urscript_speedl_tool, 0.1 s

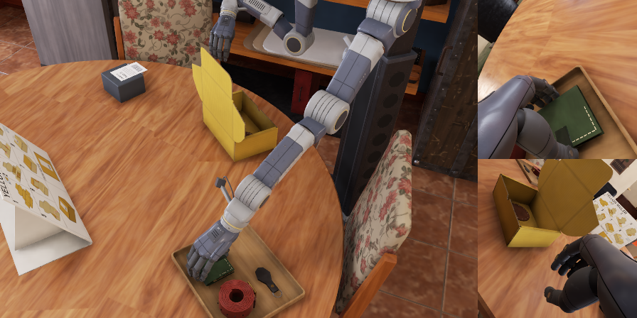R -30 901 1523, -6 97 -24, -23 -25 -94, 26, tips 15 26 124, 21 67 125, 4 67 125, -13 68 122, -27 70 110. L -56 1019 709, -2 100 0, 83 2 55, 80, tips 15 2 124, 21 -93 125, 4 -94 126, -13 -94 122, -28 -90 108. Base. Camera 1038, 1 68 73, 100 -2 0

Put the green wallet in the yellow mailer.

speedl(in_tool([0.000, 0.000, 0.000, 0.00, 0.00, 0.00]), a=5) # right
rq_move(185) # right
set_thumb([0.000, 0.000, 0.000]) # right
set_index([0.000, 0.000, 0.000]) # right
set_middle([0.000, 0.000, 0.000]) # right
set_ring([0.000, 0.000, 0.000]) # right
set_little([0.000, 0.000, 0.000]) # right
speedl(in_tool([0.000, 0.000, 0.000, 0.00, 0.00, 0.00]), a=5) # left
rq_move(84) # left
set_thumb([0.000, 0.057, 0.004]) # left
set_index([0.001, -0.074, 0.006]) # left
set_middle([0.000, -0.093, -0.001]) # left
set_ring([0.000, -0.081, -0.001]) # left
set_little([0.000, -0.040, -0.004]) # left
set_base([0.000, 0.000, 0.00])
